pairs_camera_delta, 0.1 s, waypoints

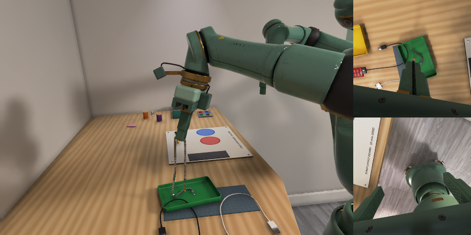R 374 -114 918, 6 95 31, 79 -24 57, 110. L 11 42 566, -22 94 26, 34 -17 92, 3. Camera 396, -6 -95 -31

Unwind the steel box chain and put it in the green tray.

R: position x=+0 y=+0 z=+0 | L: position x=+12 y=+71 z=+26 rotation rx=+0.6 ry=+0.8 rz=-2.9 grip=-3
